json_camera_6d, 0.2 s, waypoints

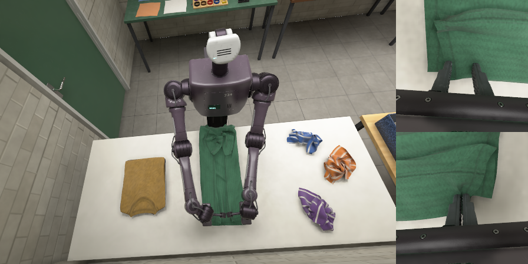R 56 489 1092, 9 45 89, 2 89 -45, 2. L 259 474 1078, 9 45 89, -3 -89 46, 32. Base. Camera 2014, -9 -45 -89
{"right": {"position": [0.056, 0.489, 1.092], "rotation": [0.996, -0.062, -0.068, 0.024, 0.892, -0.451], "gripper": 0.002}, "left": {"position": [0.259, 0.474, 1.078], "rotation": [-0.996, 0.067, 0.063, -0.031, -0.889, 0.456], "gripper": 0.032}, "base": [0.000, 0.000, 0.000]}

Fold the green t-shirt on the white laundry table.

{"right": {"position": [0.056, 0.489, 1.093], "rotation": [0.996, -0.061, -0.068, 0.024, 0.893, -0.449], "gripper": 0.002}, "left": {"position": [0.258, 0.476, 1.078], "rotation": [-0.996, 0.066, 0.063, -0.031, -0.889, 0.456], "gripper": 0.032}, "base": [0.000, 0.000, 0.000]}
